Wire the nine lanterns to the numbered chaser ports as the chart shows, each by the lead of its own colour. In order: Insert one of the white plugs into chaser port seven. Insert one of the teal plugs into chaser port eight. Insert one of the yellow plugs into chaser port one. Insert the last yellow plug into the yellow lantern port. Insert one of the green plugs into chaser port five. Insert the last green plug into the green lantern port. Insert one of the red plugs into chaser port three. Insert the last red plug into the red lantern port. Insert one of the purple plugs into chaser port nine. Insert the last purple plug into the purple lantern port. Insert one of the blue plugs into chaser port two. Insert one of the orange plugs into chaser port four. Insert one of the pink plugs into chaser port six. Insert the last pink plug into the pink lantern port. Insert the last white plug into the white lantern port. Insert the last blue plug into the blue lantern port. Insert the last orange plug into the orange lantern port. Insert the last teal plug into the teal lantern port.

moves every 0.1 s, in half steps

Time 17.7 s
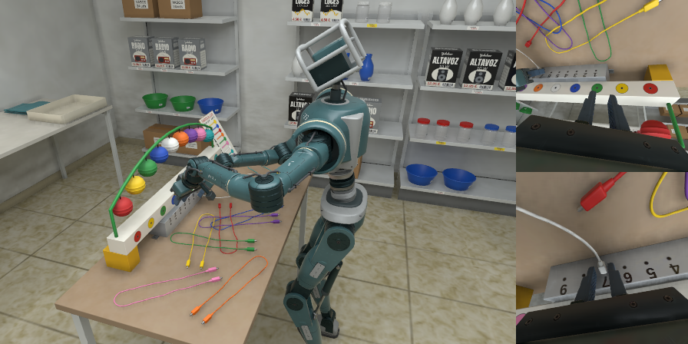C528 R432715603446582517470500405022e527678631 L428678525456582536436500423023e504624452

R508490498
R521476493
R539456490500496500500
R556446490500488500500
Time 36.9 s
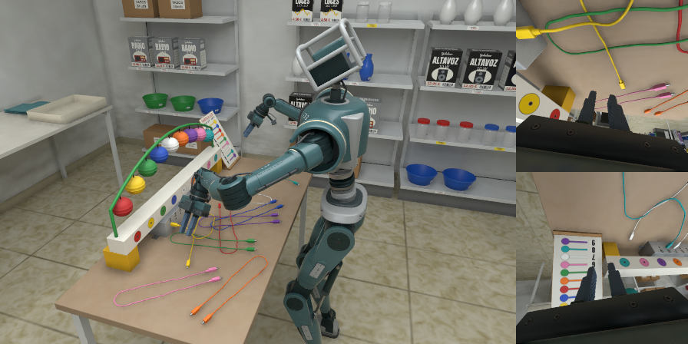C528 R480677688443582496507500400022e579666690 L432707514470582451585500448022e481639477

L516514444500424500500
L517514442500426500500
L513512443502438499500
L513510448502454499500
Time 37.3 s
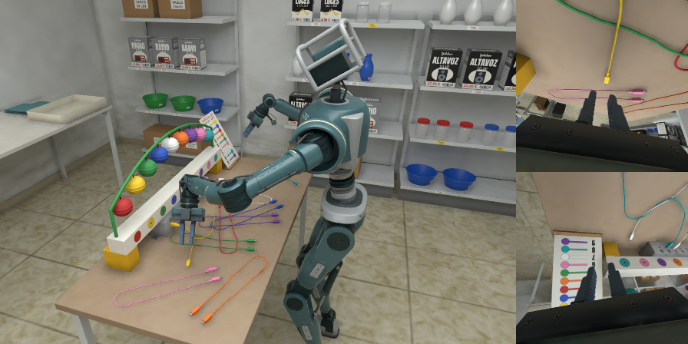C528 R480677688443582496507500400022e579666690 L435710502497582443600500495022e481642478

L509508462500474500500
L505506477
L501502489
L501500497500500500500
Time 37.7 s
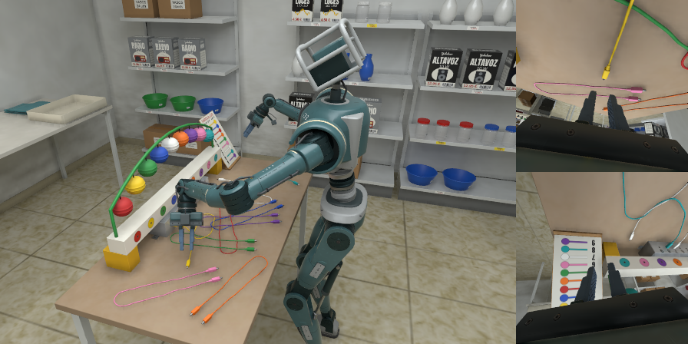C528 R480677688443582496507500400022e579666690 L436710498501582443600500502022e483642476

L500500500
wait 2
L501512502
L501526502
L502542499
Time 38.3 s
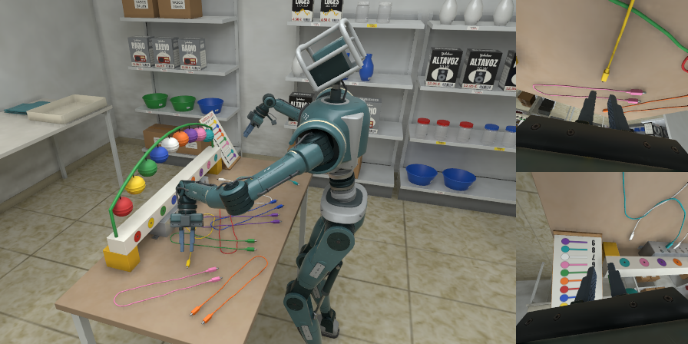C528 R480677688443582496507500400022e579666690 L436713498501582443600500502022e483643477

L501552497500502500500
L502550499
L500538500e497510511
L500524500
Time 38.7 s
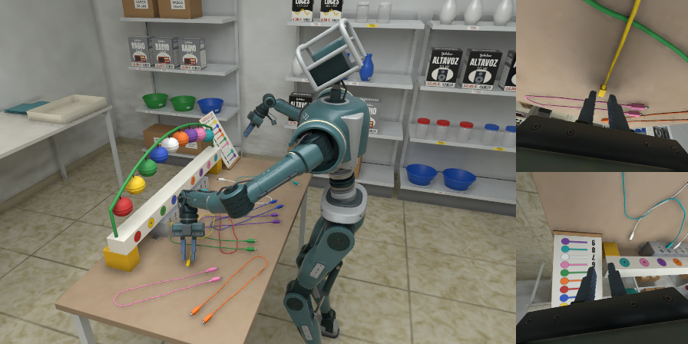C528 R480677688443582496507500400022e579666690 L437722498501582443600500502022e483647479

L500512500500500500478
L500506500
hold
hold
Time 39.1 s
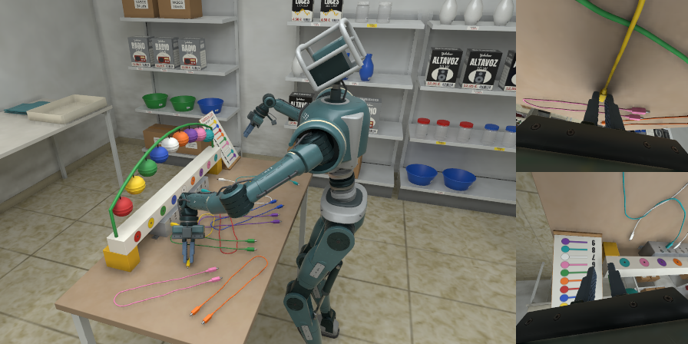C528 R480677688443582496507500400022e579666690 L437724497501582443600500502011e482648480

L501498502
L499488503
L495474504500504500500
L490456507500520500500
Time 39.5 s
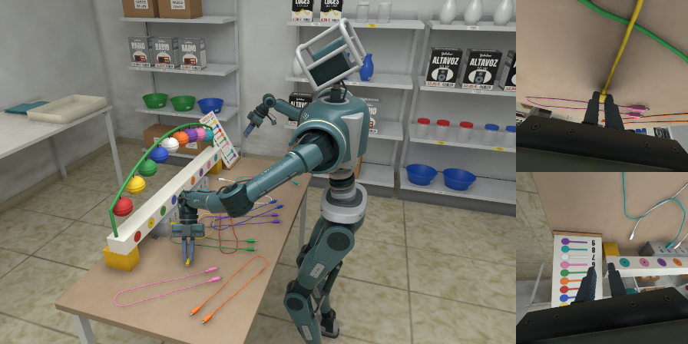C528 R480677688443582496507500400022e579666690 L436722498501582443600500501011e482647479

L485444513500540500500
L483446514498558501500
L482454516498570501500
L481460519500576500500e520464458
